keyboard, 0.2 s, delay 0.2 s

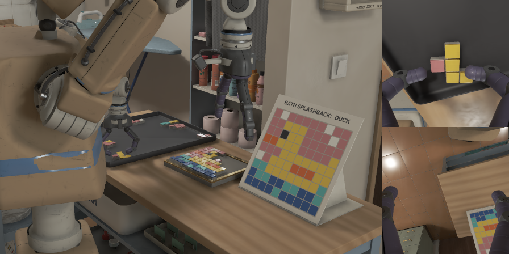R 87 330 1029, 0 100 0, -34 0 94, 126, tips 0 -74 146, 0 74 147. L -232 669 1708, 0 100 0, 94 0 35, 46, tips 0 32 130, 0 -31 131. Base. Camera 688, 0 32 95, 100 -1 0

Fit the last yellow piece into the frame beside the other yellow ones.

L> f3 x11 thumb 0 -2 0 index 0 2 0
